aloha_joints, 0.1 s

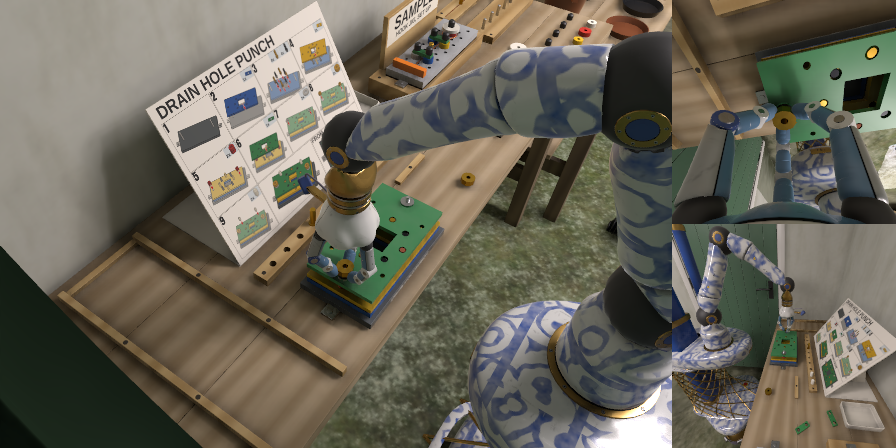R joints -43 19 -33 113 13 51 135, 448 105 68, 0 0 -100, -66 -75 0, 21, tips 0 -18 146, 16 10 146, -16 8 146. Torso joints 439. Base. Camera 166 562 768, 37 -56 -75, -82 -57 2
[-0.756, 0.330, -0.575, 1.976, 0.225, 0.898, 2.362, 0.14, 0.000, -0.018, 0.146, 0.016, 0.010, 0.146, -0.016, 0.008, 0.146, 0.439, 0.000, 0.000, 0.000]

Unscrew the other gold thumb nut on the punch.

[-0.671, 0.312, -0.473, 1.976, 0.178, 0.892, 1.904, 0.04, 0.000, -0.004, 0.139, -0.003, -0.002, 0.134, 0.004, -0.001, 0.134, 0.439, 0.000, 0.000, 0.000]
